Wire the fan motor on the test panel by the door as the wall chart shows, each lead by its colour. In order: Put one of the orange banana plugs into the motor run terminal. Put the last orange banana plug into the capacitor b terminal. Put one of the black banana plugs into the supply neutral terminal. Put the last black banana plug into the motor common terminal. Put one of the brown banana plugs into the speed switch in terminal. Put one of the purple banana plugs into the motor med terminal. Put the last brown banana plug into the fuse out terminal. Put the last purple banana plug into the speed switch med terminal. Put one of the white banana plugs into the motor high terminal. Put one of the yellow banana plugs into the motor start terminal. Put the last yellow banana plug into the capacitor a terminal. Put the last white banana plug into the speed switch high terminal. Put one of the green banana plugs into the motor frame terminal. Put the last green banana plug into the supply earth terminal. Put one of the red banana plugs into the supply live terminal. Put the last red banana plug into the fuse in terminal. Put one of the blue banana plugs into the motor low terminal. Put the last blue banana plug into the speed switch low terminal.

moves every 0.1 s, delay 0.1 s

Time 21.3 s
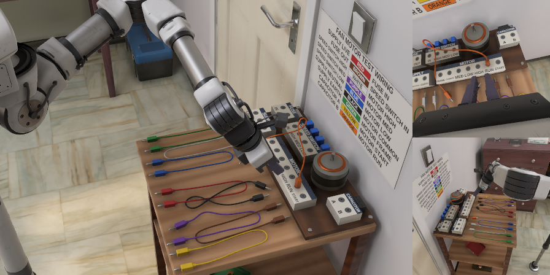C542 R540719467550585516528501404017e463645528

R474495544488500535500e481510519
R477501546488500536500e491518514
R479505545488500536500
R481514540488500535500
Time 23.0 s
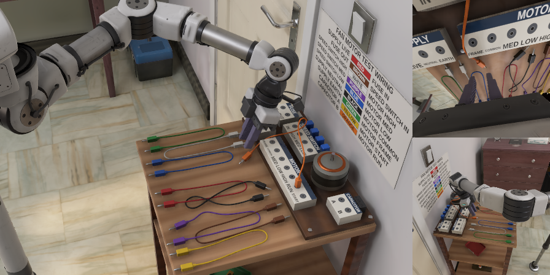C542 R525730497465593488532500405024e462662534

R507513502493478513500
R505516501491473515500
R502517499490474514500
R499516497493482510500
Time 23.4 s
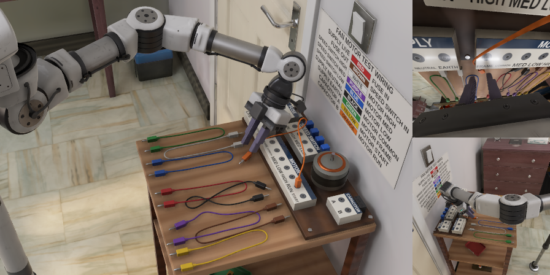C542 R527735497456585469558500418024e465669532

R496513495
R496509495
R497506497
hold
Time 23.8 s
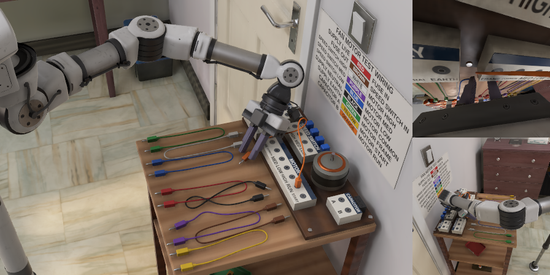C542 R526740495455580461566500425024e465675532

R499501500
hold
hold
hold
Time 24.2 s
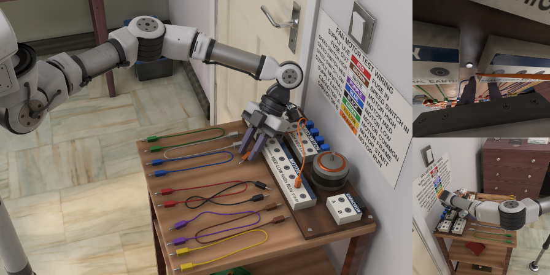C542 R526741495455580461566500425024e465675532

R500500500500500500476
hold
hold
hold
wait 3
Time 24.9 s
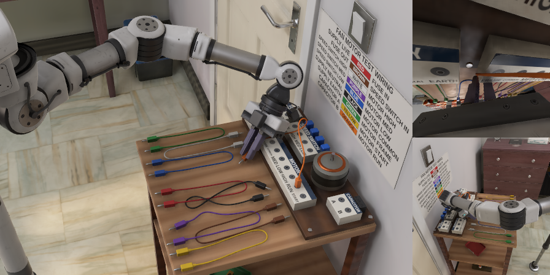C542 R526741495455580461566500425010e465675532

hold
R500490500
R501477500500500499500
R502459498502501497500e496472503
R504448493505503494500
R512447482510506489500
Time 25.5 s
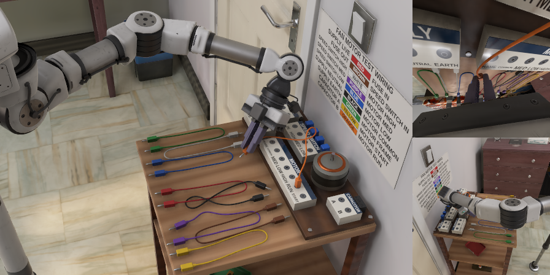C542 R526730495457582462566500425010e463666533

R521456470513508485500
R529471458515508481500
R533483452516508479500
R535491449515509478500
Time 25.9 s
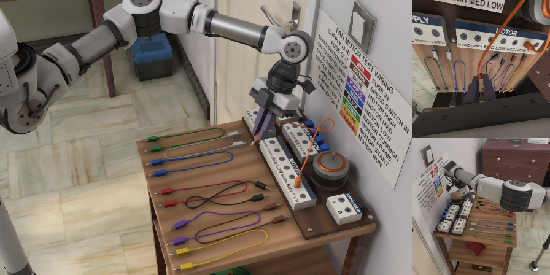C542 R535714482474595482558500418010e468652526

R535493449514510477500
R535495449514509476500e518478466
R535495448514509476500
R536495448513509475500
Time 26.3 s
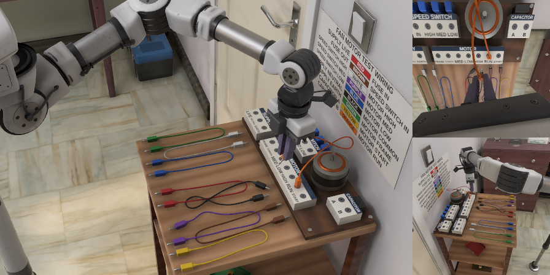C542 R547712464500600501548500412010e473646516

R538496452511510475500e518500469
R544499463510510474500e517508474
R549504476510509475500
R550515493508507478500
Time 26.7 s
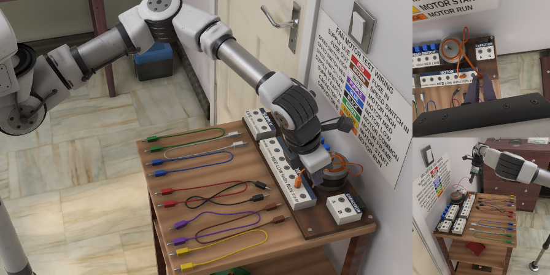C542 R564710444539591514534500406010e482645500

R544525505506505483500
R530531510503503490500
R514529507
R504521504
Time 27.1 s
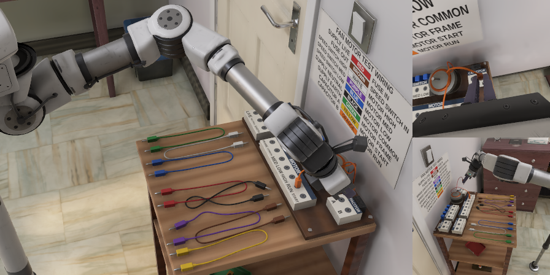C542 R578718443557581517528501404010e484650497

R501513502
R500507501
R500503501
hold
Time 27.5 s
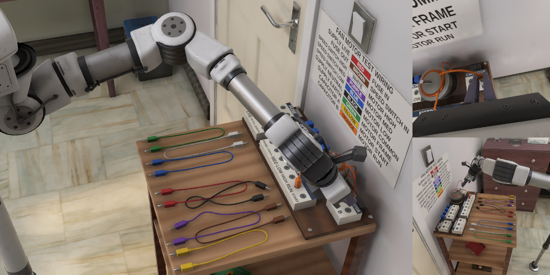C542 R579724444557580517528500404010e485653497

hold
hold
R500504501
R500507502
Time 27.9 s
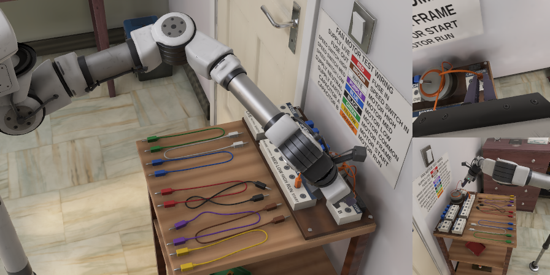C542 R580724444557580517528500404010e485653497

R500509502
R500507501
R500506500
R500505500
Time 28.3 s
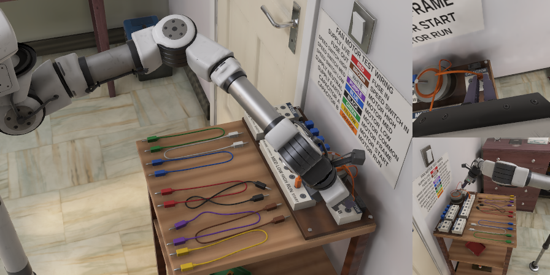C542 R580727445557580517528500404010e486655497

R500506500
R500508501
R500506501
hold
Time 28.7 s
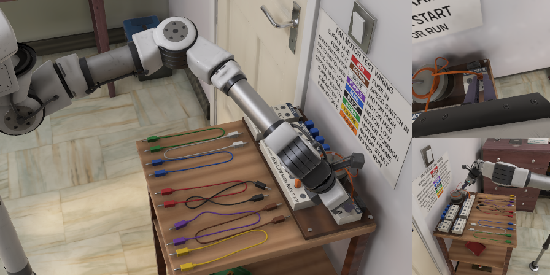C542 R580729445557580517528500404010e486656497

R500501501501500500500
hold
hold
R500505501
R500509500
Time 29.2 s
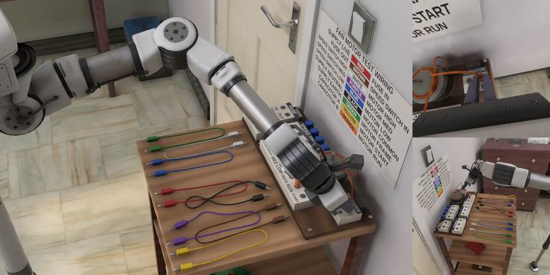C542 R579730444558580517528501404010e486656497

R500511500500500501500
R500511500
R500511501500500502500
hold
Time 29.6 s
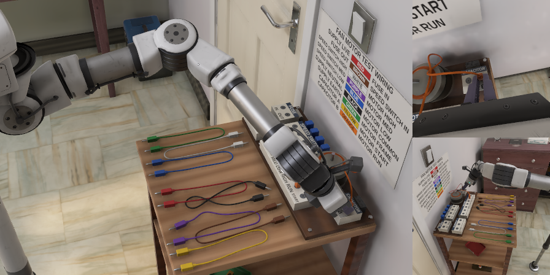C542 R579731444558580517528500404010e486657496

hold
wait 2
R500506500
R500502500500500502510
R500501500500500501507
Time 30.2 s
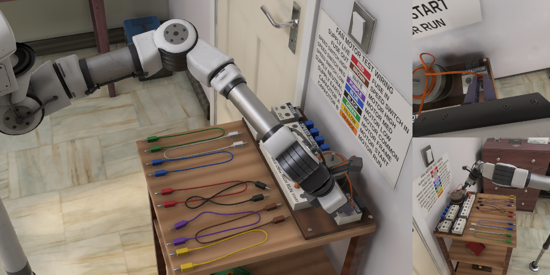C542 R579731444558580517528501404010e486657496

hold
hold
hold
hold
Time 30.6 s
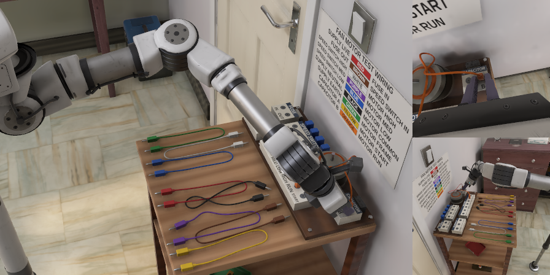C542 R579732445558580517528501404017e486657496

hold
hold
R495494499
R489486497
R477474494500498501500
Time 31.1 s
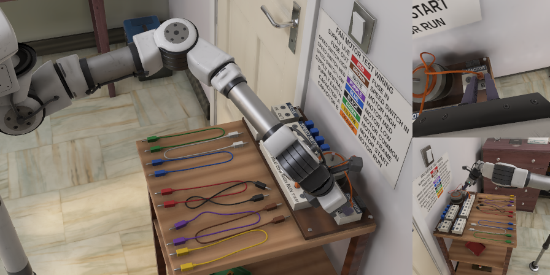C542 R578730444557580517528501404017e486656497

R468467493499495503500
R463467497496485509500
R464473502493475515507
R467482506489469518500
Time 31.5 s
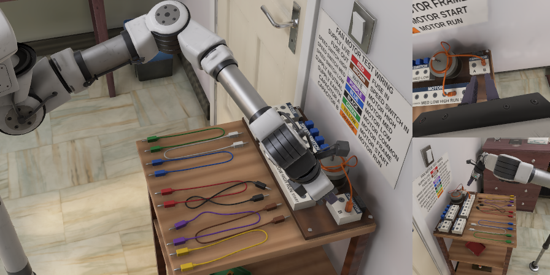C542 R564717443545586523545500411017e483646498

R470488509487466519500
R473493514485465517500
R474496515483465515500
R475500517481466513500
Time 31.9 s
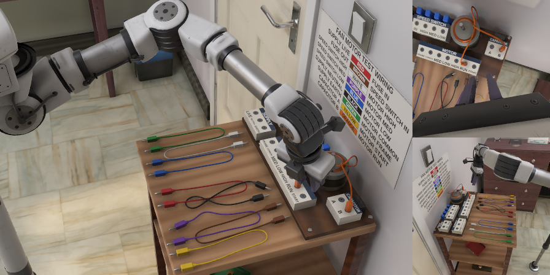C542 R555713447517596520577500436024e483646499

R476501519480466511500
R477502520479466508500
R478502520479467505500
R478501521478467503500
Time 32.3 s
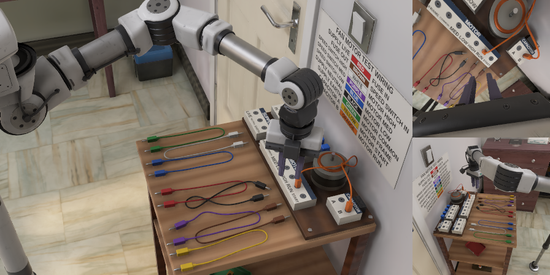C542 R545714455499600496597500478024e478650512

R478501521478467501500
R477501521478467498500
R477502521479467495500
R477504522480466493500
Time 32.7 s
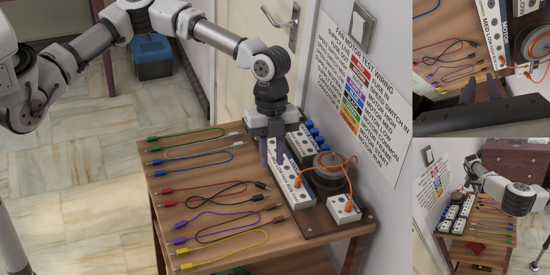C542 R535714464511593465596500529024e456658538

R478506522481466491500
R479509522482467488500
R480513521483468486500
R482520518486470486500
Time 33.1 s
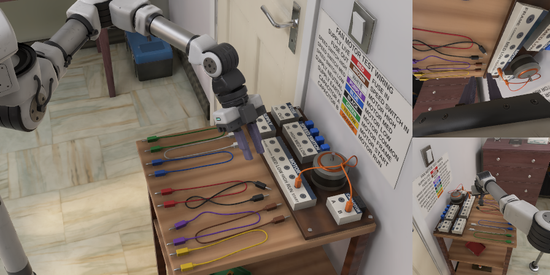C542 R528717472539581455576499565024e436662550

R484526514489474487500e453529512
R489527508492481490500
R495525505495489494500
R499519502
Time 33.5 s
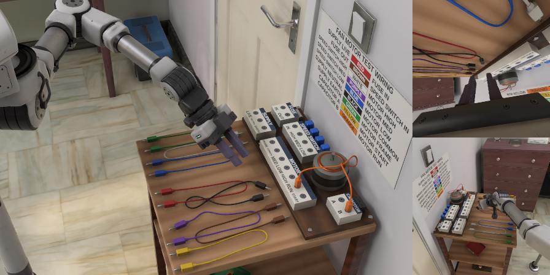C542 R522726477564566461552500585024e417673556

R500514501e498510500
R500507501e501503499
Re500501500
R500501500
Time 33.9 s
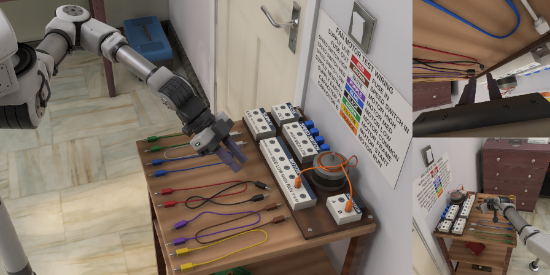C542 R522731477565565461551500586024e415680556

hold
hold
R504501498
R510503495
R519506491e523504496
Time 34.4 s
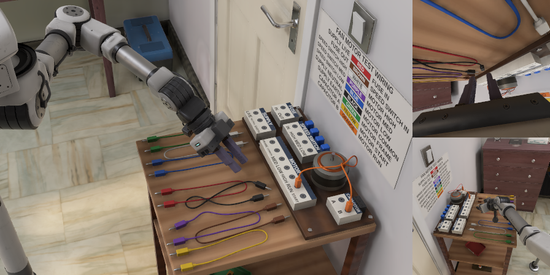C542 R523731476565565462550500586024e417681556

R526509488500501500500
R526515487
R521519489500501500500
R511518494
